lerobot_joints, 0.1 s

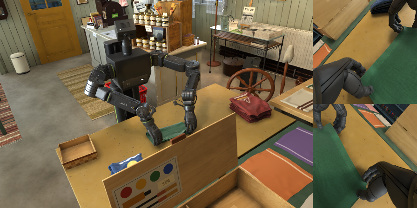R joints 104 30 -123 84 92 -45 42, 595 -128 27, -25 0 -97, 94 24 -24, 27, tips 13 20 104, 18 59 105, 4 59 105, -10 59 103, -23 61 91. L joints 85 26 -94 74 79 -60 33, 614 75 29, -25 0 -97, -91 35 23, 27, tips 13 -19 104, 18 -59 105, 3 -59 105, -11 -59 102, -23 -61 92. Torso joints 626. Base. Camera 1516 -608 888, -75 41 -52, 52 85 -8
{"right_j1.pos": 103.6, "right_j2.pos": 30.0, "right_j3.pos": -123.3, "right_j4.pos": 84.1, "right_j5.pos": 91.7, "right_j6.pos": -45.0, "right_j7.pos": 42.5, "right_grip.pos": 33, "right_thumb_x.pos": 12.6, "right_thumb_y.pos": 19.7, "right_thumb_z.pos": 104.2, "right_index_x.pos": 17.7, "right_index_y.pos": 59.1, "right_index_z.pos": 105.0, "right_middle_x.pos": 3.5, "right_middle_y.pos": 58.8, "right_middle_z.pos": 104.9, "right_ring_x.pos": -10.1, "right_ring_y.pos": 59.4, "right_ring_z.pos": 102.5, "right_little_x.pos": -23.2, "right_little_y.pos": 61.1, "right_little_z.pos": 91.4, "left_j1.pos": 85.3, "left_j2.pos": 26.0, "left_j3.pos": -94.1, "left_j4.pos": 74.4, "left_j5.pos": 79.5, "left_j6.pos": -60.0, "left_j7.pos": 32.5, "left_grip.pos": 34, "left_thumb_x.pos": 12.6, "left_thumb_y.pos": -19.0, "left_thumb_z.pos": 103.9, "left_index_x.pos": 17.8, "left_index_y.pos": -59.2, "left_index_z.pos": 105.1, "left_middle_x.pos": 3.3, "left_middle_y.pos": -58.7, "left_middle_z.pos": 105.1, "left_ring_x.pos": -10.7, "left_ring_y.pos": -59.2, "left_ring_z.pos": 102.3, "left_little_x.pos": -23.4, "left_little_y.pos": -61.3, "left_little_z.pos": 91.6, "t1.pos": 625.7, "forward.pos": 0.0, "left.pos": 0.0, "turn_left.pos": 0.0}

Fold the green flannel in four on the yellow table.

{"right_j1.pos": 104.0, "right_j2.pos": 30.1, "right_j3.pos": -123.9, "right_j4.pos": 85.2, "right_j5.pos": 89.4, "right_j6.pos": -44.0, "right_j7.pos": 44.5, "right_grip.pos": 33, "right_thumb_x.pos": 12.7, "right_thumb_y.pos": 19.5, "right_thumb_z.pos": 103.9, "right_index_x.pos": 18.0, "right_index_y.pos": 59.3, "right_index_z.pos": 105.0, "right_middle_x.pos": 3.5, "right_middle_y.pos": 58.7, "right_middle_z.pos": 104.9, "right_ring_x.pos": -10.0, "right_ring_y.pos": 59.6, "right_ring_z.pos": 102.6, "right_little_x.pos": -23.1, "right_little_y.pos": 61.2, "right_little_z.pos": 91.4, "left_j1.pos": 85.3, "left_j2.pos": 26.6, "left_j3.pos": -94.5, "left_j4.pos": 75.6, "left_j5.pos": 77.5, "left_j6.pos": -58.7, "left_j7.pos": 33.8, "left_grip.pos": 34, "left_thumb_x.pos": 12.5, "left_thumb_y.pos": -18.5, "left_thumb_z.pos": 103.8, "left_index_x.pos": 17.8, "left_index_y.pos": -59.0, "left_index_z.pos": 105.0, "left_middle_x.pos": 3.1, "left_middle_y.pos": -59.5, "left_middle_z.pos": 104.5, "left_ring_x.pos": -10.5, "left_ring_y.pos": -59.2, "left_ring_z.pos": 102.6, "left_little_x.pos": -22.8, "left_little_y.pos": -61.4, "left_little_z.pos": 91.3, "t1.pos": 625.7, "forward.pos": -0.1, "left.pos": 0.2, "turn_left.pos": 0.0}
